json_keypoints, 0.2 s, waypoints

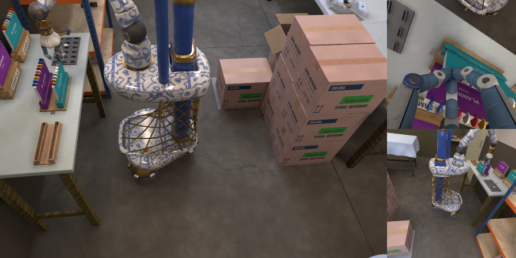R 441 -15 923, -1 -1 -100, 0 100 -1, 5, tips 0 -10 146, 9 5 147, -9 6 148. Base. Camera -21 1178 1915, -12 -58 -80, -99 12 6
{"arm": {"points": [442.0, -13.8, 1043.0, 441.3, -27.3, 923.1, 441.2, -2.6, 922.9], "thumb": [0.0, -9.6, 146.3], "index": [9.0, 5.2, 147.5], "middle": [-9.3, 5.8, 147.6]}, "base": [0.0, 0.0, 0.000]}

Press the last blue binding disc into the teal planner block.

{"arm": {"points": [440.4, -13.6, 1043.0, 439.3, -24.7, 923.1, 439.2, -4.7, 922.9], "thumb": [0.0, -6.9, 145.3], "index": [4.0, 1.1, 144.4], "middle": [-3.4, 3.8, 144.6]}}
